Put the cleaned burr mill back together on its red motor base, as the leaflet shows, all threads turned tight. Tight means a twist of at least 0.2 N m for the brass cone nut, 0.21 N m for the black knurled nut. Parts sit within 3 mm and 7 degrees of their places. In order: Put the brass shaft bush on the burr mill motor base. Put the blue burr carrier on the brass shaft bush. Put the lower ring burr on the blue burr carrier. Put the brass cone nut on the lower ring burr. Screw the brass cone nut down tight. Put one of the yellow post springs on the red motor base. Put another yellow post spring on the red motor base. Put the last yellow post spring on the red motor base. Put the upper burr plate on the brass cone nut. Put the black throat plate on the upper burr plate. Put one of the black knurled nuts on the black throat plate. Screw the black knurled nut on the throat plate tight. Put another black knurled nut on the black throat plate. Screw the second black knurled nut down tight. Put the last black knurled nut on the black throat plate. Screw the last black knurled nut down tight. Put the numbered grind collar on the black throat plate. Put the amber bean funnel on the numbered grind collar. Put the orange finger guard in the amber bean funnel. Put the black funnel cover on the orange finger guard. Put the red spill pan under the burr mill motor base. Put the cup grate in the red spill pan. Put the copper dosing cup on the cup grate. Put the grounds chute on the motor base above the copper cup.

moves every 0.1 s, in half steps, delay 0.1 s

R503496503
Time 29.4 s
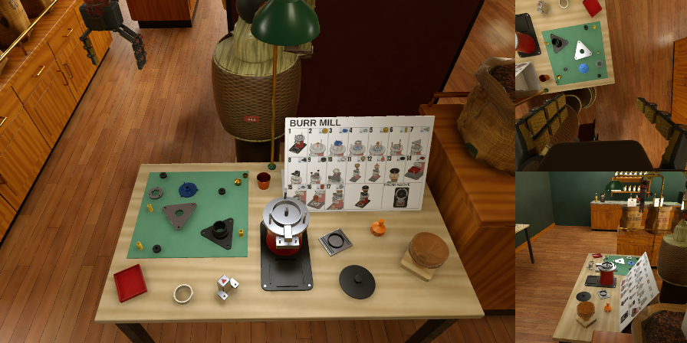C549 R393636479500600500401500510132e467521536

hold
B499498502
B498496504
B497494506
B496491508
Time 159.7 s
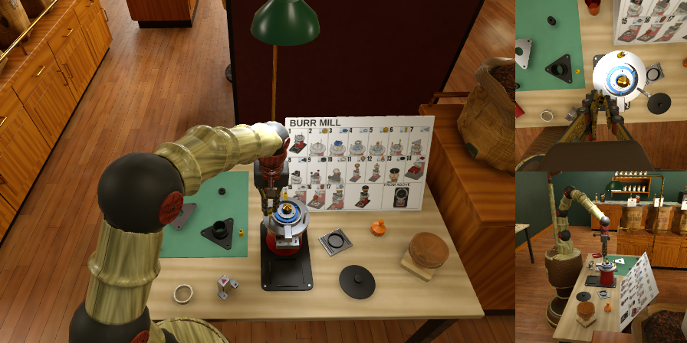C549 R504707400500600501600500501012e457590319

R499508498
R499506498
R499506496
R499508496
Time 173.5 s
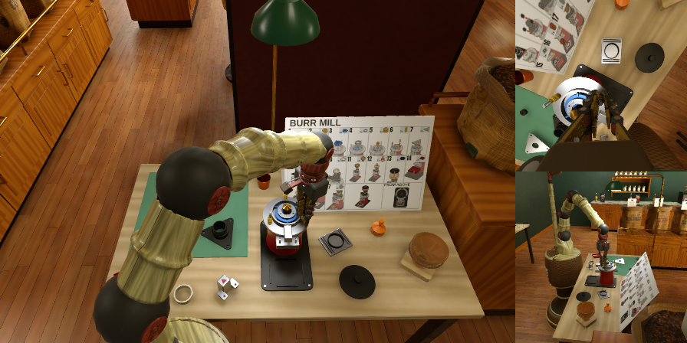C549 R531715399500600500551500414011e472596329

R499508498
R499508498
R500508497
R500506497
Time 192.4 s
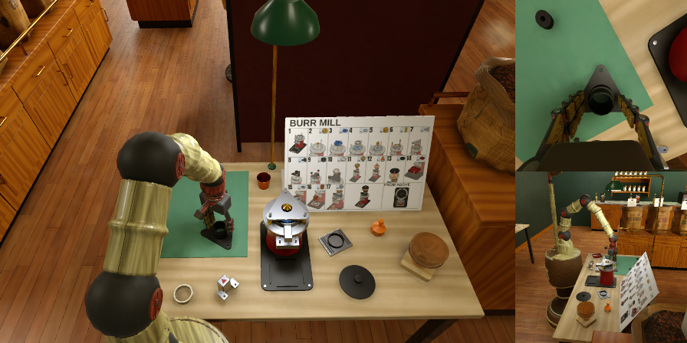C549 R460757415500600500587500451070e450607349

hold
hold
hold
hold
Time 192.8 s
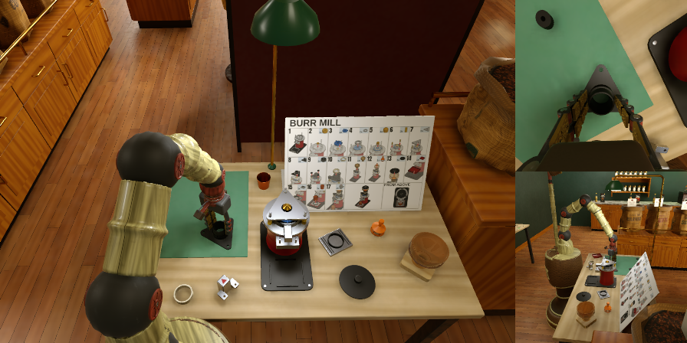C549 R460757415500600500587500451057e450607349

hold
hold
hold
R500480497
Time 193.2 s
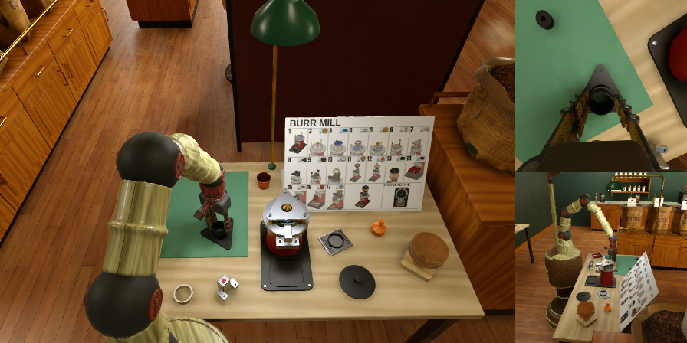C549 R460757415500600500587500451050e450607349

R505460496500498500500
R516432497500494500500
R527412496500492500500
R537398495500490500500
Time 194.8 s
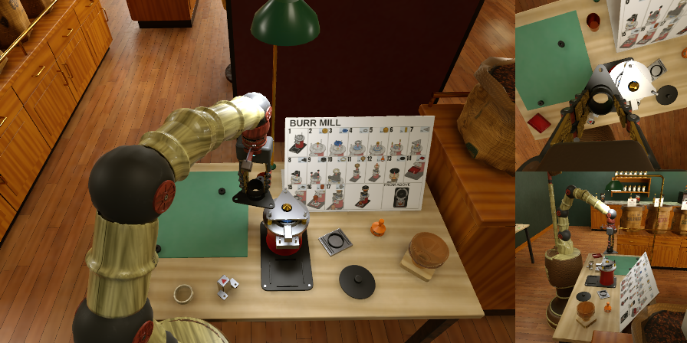C549 R493695411500600500598500481050e454589322

R584496486502476499500
R571496489500480497500
R554498490500484497500
R538504492500488497500
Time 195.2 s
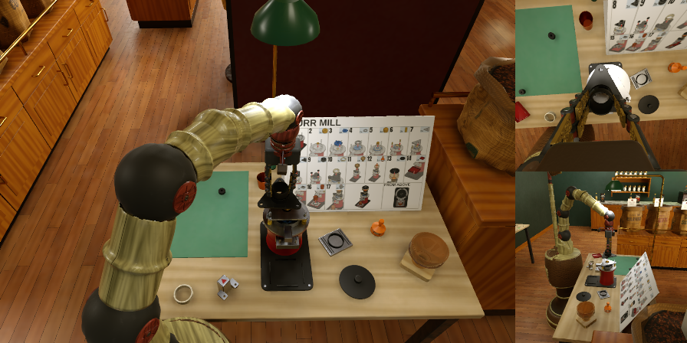C549 R513695408500600500600500500050e460590324

R523510494
R512510496502496499500
R506504498
R502500496
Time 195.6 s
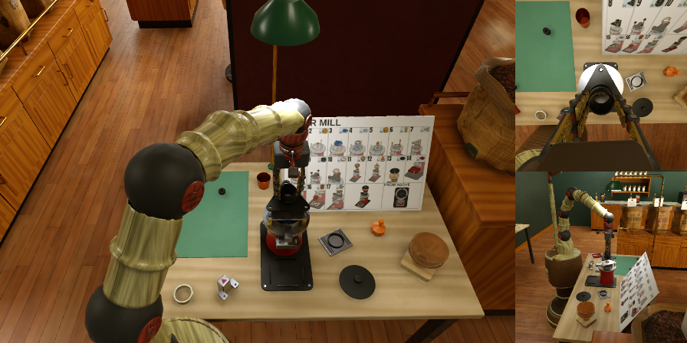C549 R517697408501600501600499504050e463592325

hold
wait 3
R497500497498500501500
R497502497
R499504498
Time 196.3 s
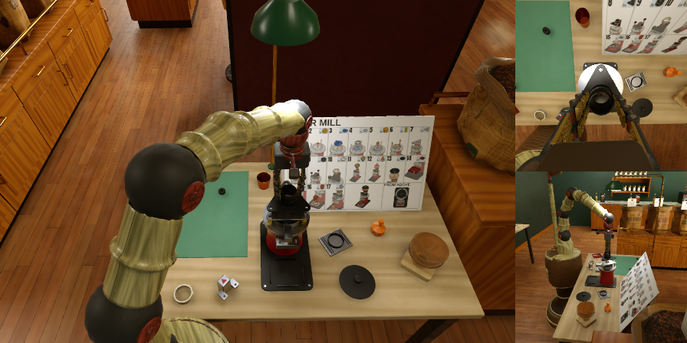C549 R517698408500600501600500505050e463592326

R499506498
R497508497
R499506496
R499506496
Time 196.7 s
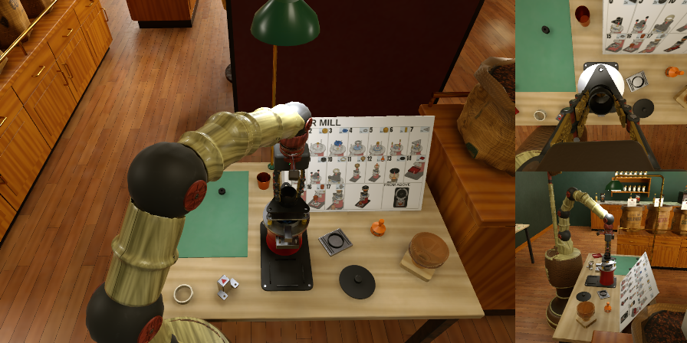C549 R517700408500600500600500505050e464592326

R499506496
R499508498
R499506498
R497506497
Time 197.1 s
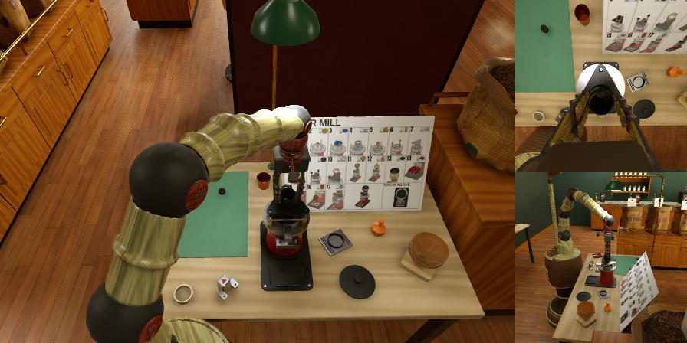C549 R517702408500600500600500505050e464593327

R499506496
R499508496
R500506497
R499506498
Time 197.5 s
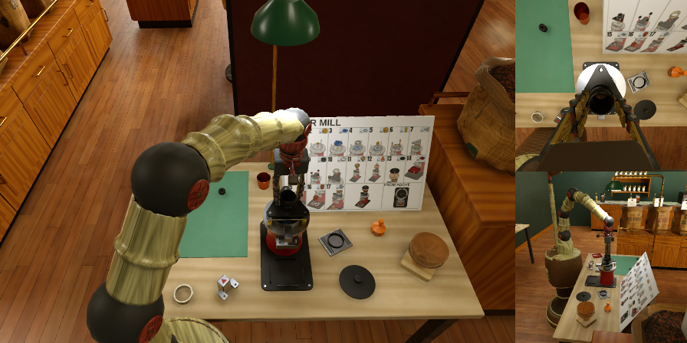C549 R517704408500600500600500505050e465593327

R499506498
R500506497
R500506497
R499506496
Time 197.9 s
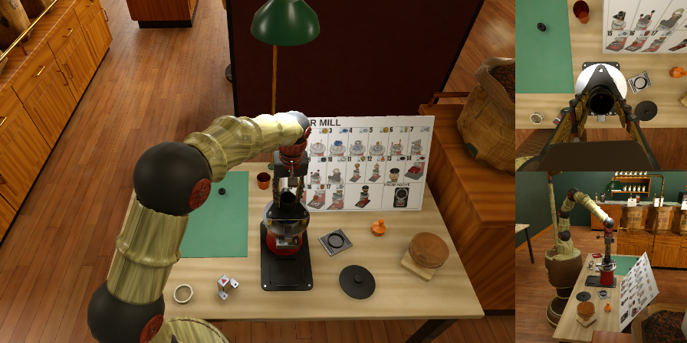C549 R517707408500600500600500505050e465594328

R497504497
hold
hold
R499496498
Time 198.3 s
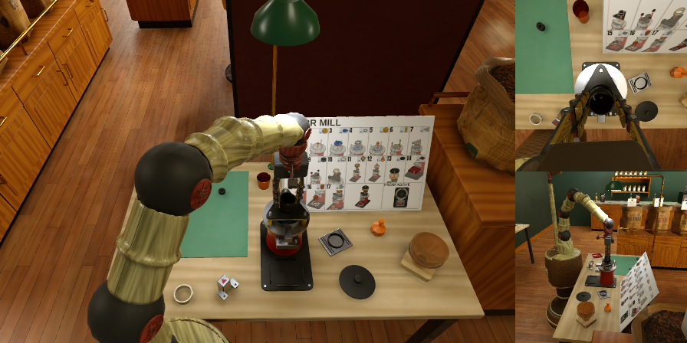C549 R517707408500600500600500505050e465594329

hold
hold
hold
R500496497500500500510
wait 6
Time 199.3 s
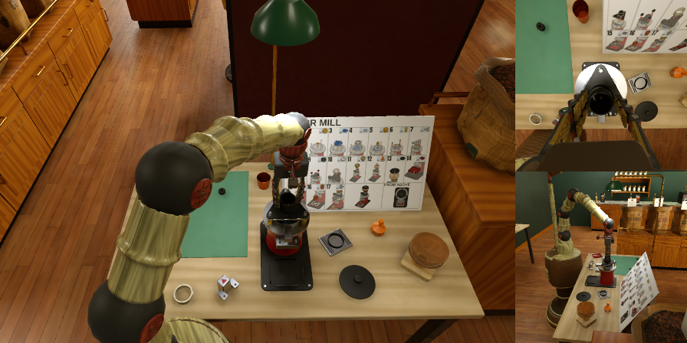C549 R517707408500600500600500505057e465594329

hold
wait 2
R497484497
R496468495
R492452496
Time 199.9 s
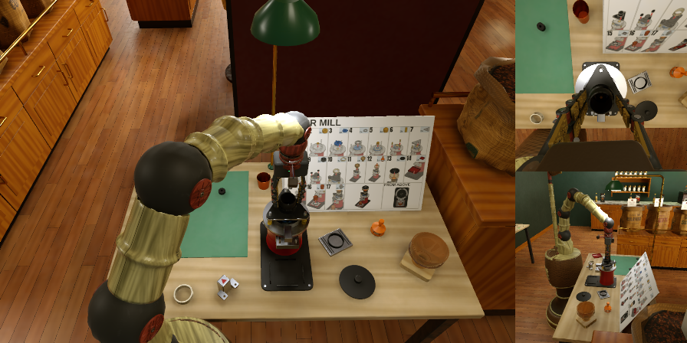C549 R517706408500600500600500505060e465594328

R481448495500500500488
R457462494
R431482492
R407496488
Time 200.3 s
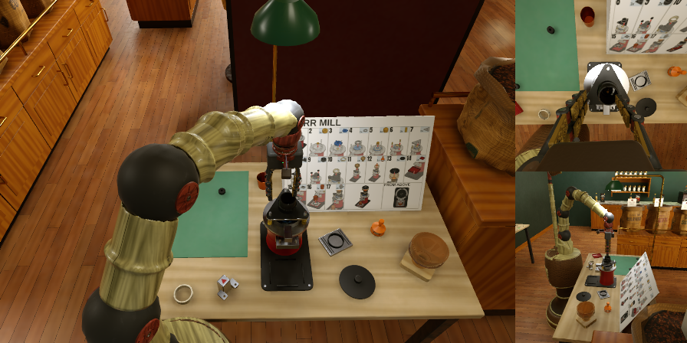C549 R511698407500600500600500505059e461591324

R395504488
R395524488
R402542487
R405552488
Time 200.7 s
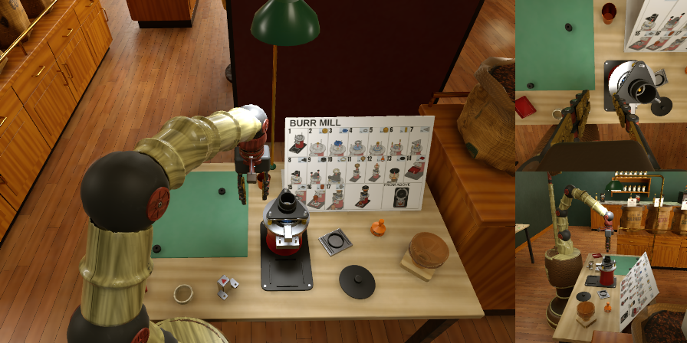C549 R489701405501600500600499505048e453588318

R406554489
R405554488
R405556488
R405556488
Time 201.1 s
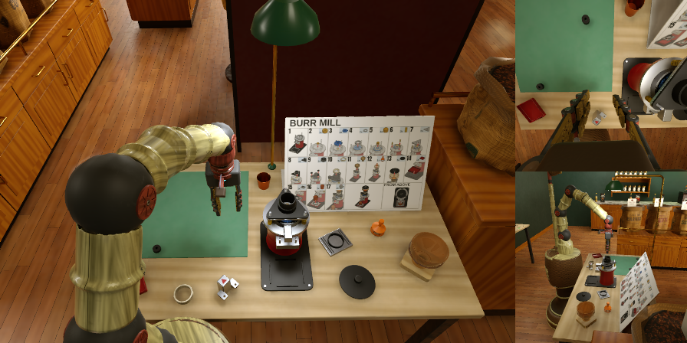C549 R469713404501600500600499505048e448589318

R405556488
R405554488
R406554489
R406556489
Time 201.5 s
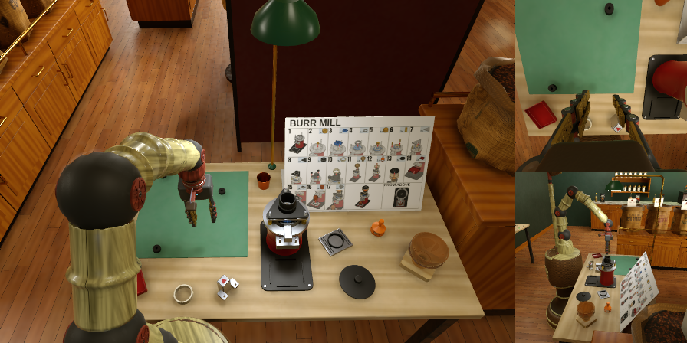C549 R449726402501600500600499505048e443591320

R406556489
R406556489
R407556488
R409554489
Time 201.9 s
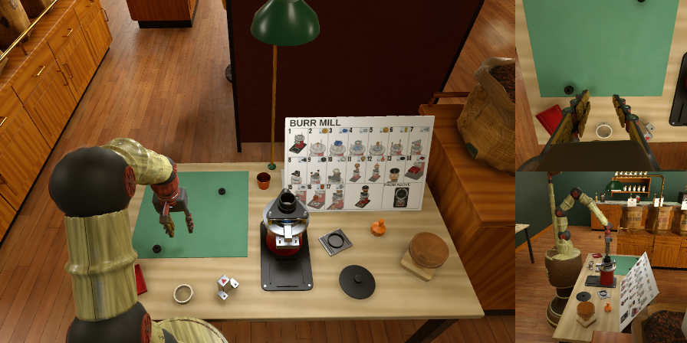C549 R431737400501600499600499505048e437594327

R414552490
R427544493
R440534492
R457524494
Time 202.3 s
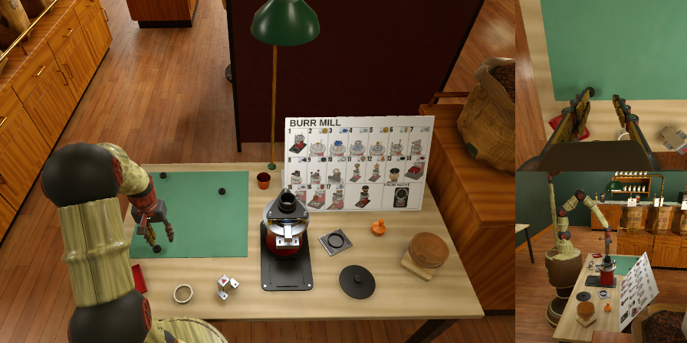C549 R413748398501600499600499505048e430599334

R471516496
R483508498
R492504499
R497502500
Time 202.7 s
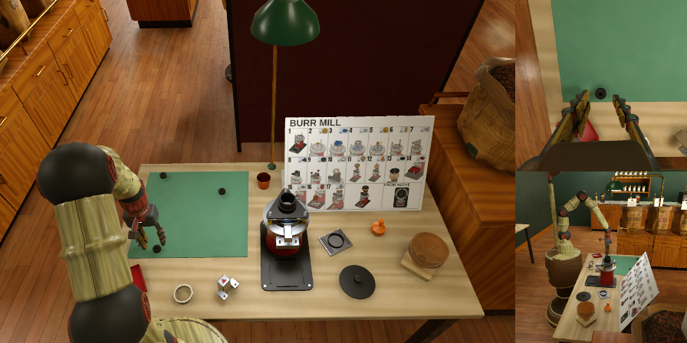C549 R406752398501600500600499505048e426601336

hold
hold
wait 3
R503496500
hold
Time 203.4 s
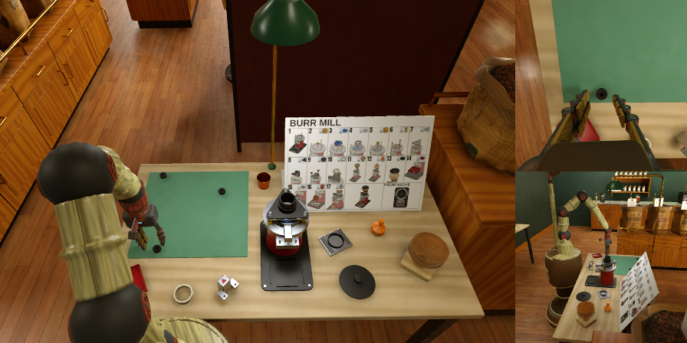C549 R405753398500600500600500505048e426601337

hold
R502498499
hold
R502500499
R502508499
R502518499
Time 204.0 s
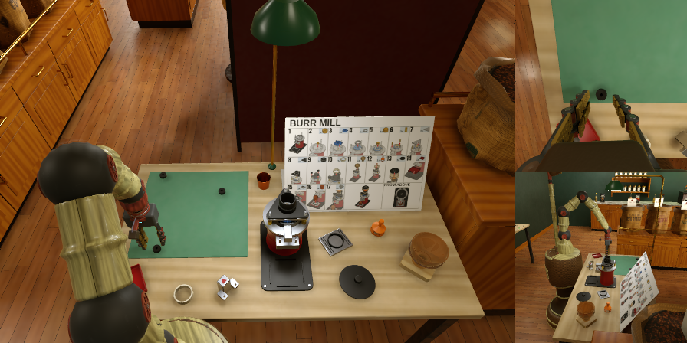C549 R405753398500600500600500505048e426601337

R502526499
R502528499
R502524499
R502518499
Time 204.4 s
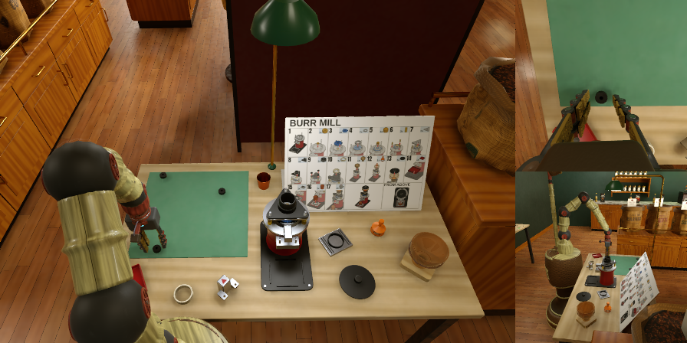C549 R405758398500600500600500505048e425604341

R502510499
R503504497
R502500499
hold
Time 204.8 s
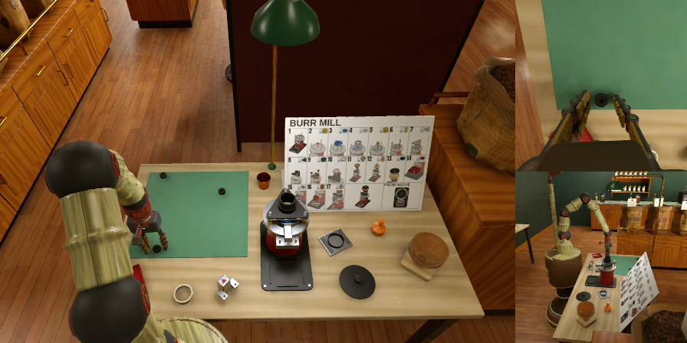C549 R406761398500600500600500505048e424606343

R502498499500500500468
hold
hold
hold
hold
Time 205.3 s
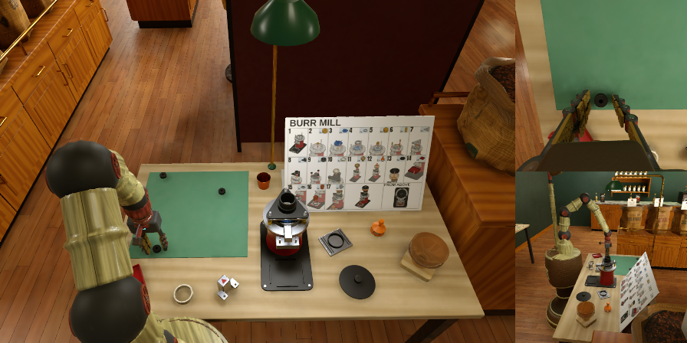C549 R406762398500600500600500505043e424606343

hold
hold
hold
hold
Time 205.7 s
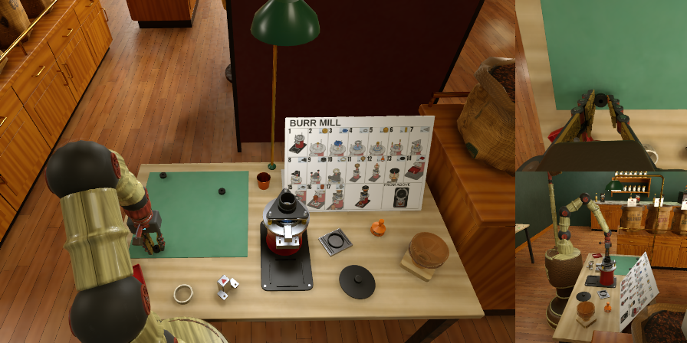C549 R406762398500600500600500505026e424606343

hold
R504480499
R511464501500498500500
R531452506500496500500
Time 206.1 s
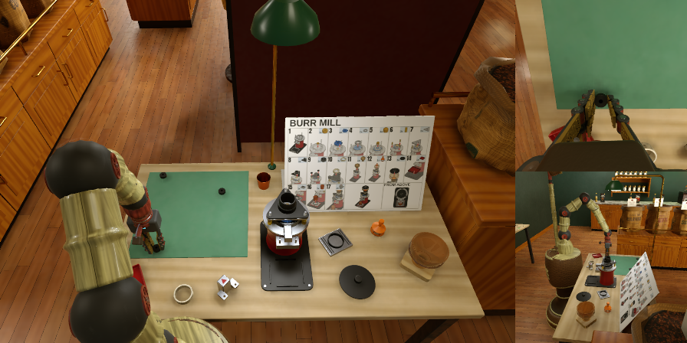C549 R406760398500600500600500505025e424605342

R554448510500494500500
R578444519500490500500
R592446521499488498500
R597448521499488498500
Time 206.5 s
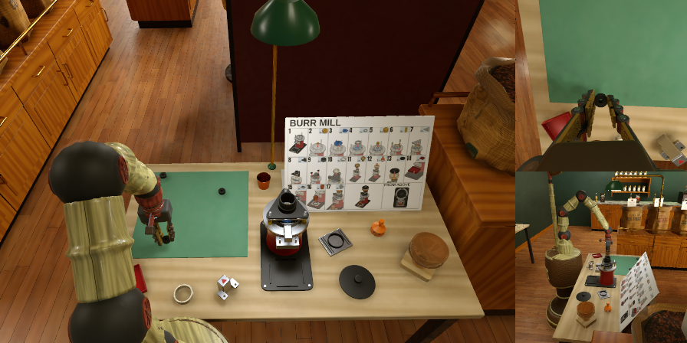C549 R419749401499600500599501511025e431600336

R597446521500488497500
R597446521500488497500
R596446522500488497500
R597446521500488497500
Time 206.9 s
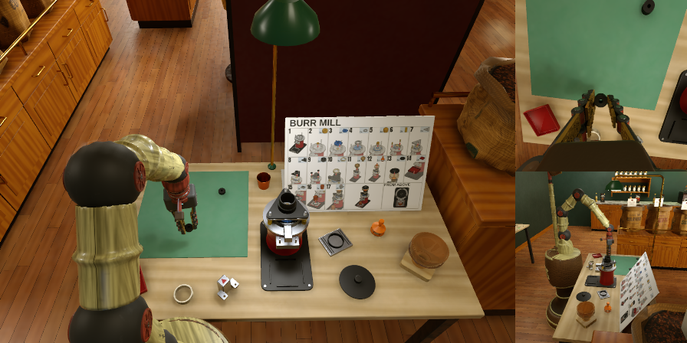C549 R439738406499600500598501519025e439596331

R599446523500486497500
R597446521500486497500
R597446521500488497500
R596446520500488497500
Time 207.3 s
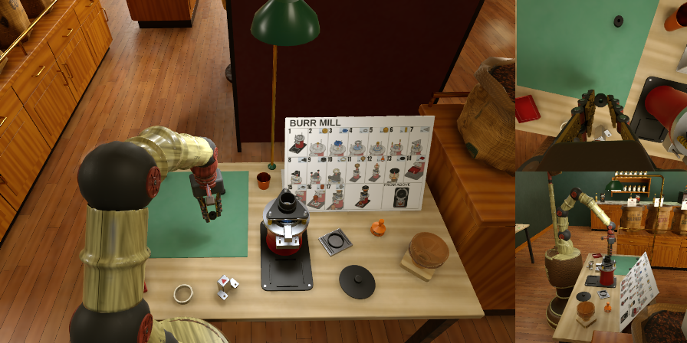C549 R460727410499600501596501529025e446594329

R596446522500488497500
R596446522500488497500
R596446520500488497500
R596444520500488497500
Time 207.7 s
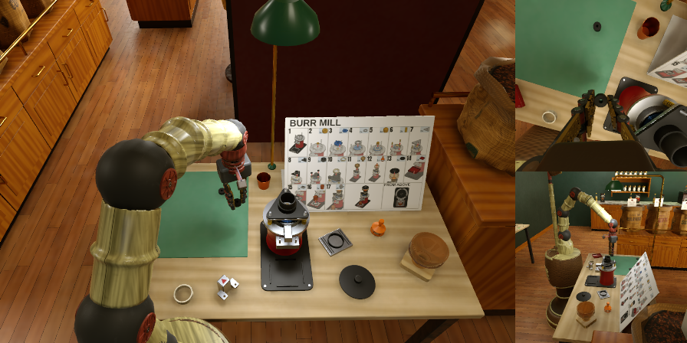C549 R480716415499600501593500537025e452593329

R596444520500488497500
R595446521499488498500
R592448521499488498500
R582454518502488499500
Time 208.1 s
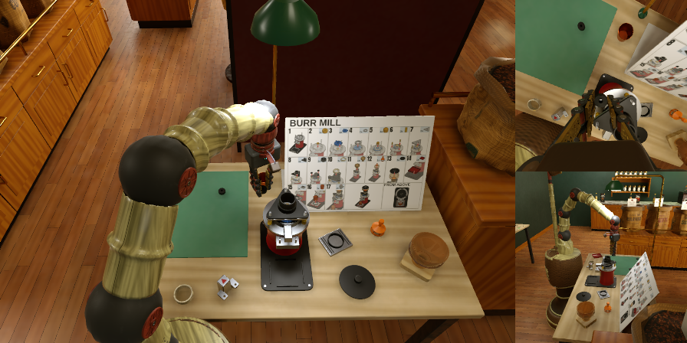C549 R501705420500600500589500545025e459594332

R571464514502490499500
R557486510500492497500
R542506507
R523522502502498499500
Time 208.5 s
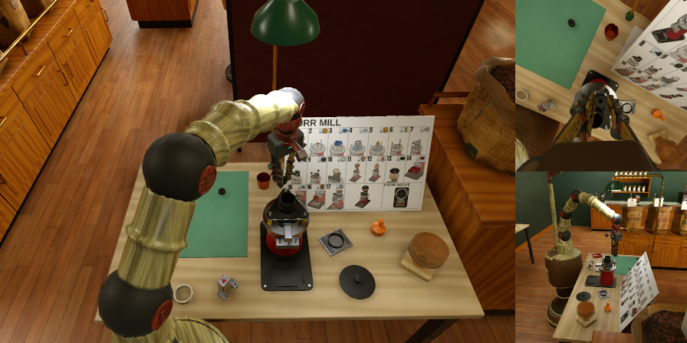C549 R515700423500600500586500551025e466596336

R510522500502498499500
R503518497
R500510497
hold
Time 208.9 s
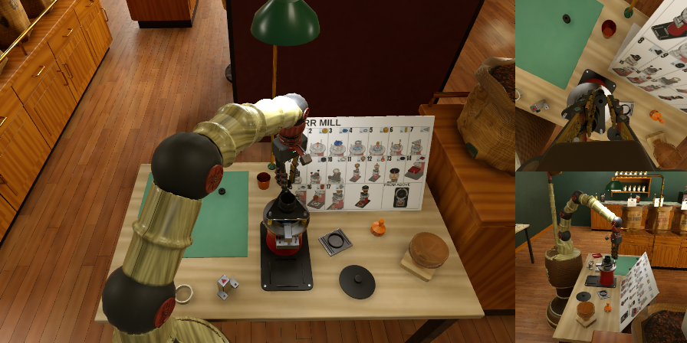C549 R518705424501600501585499552025e468598338

hold
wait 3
R497496497
hold
hold
